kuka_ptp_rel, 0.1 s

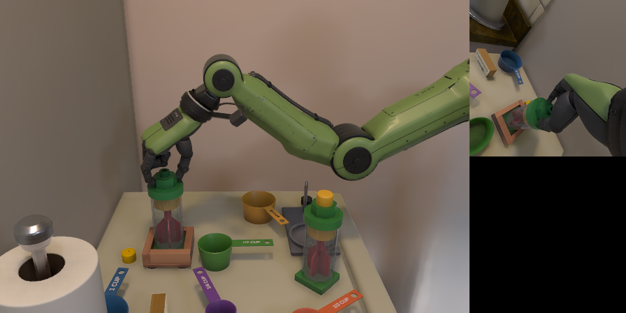R joints 56 -4 72 -88 -28, 720 -129 181, 11 -24 -96, 91 42 0, 22, tips 15 21 124, 15 73 125, 6 44 72, -10 40 63. Torso joints 696. Base. Camera 605 606 553, -2 -91 -41, -100 2 0

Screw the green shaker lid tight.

PTP_REL {A1 0.34, A2 0.59, A3 -0.66, A4 -0.31, A5 10.31}
GRIP(6.5)
SET_middle({middle_x 0.0, middle_y 0.0, middle_z -0.9})
SET_ring({ring_x 0.0, ring_y -0.4, ring_z -0.9})
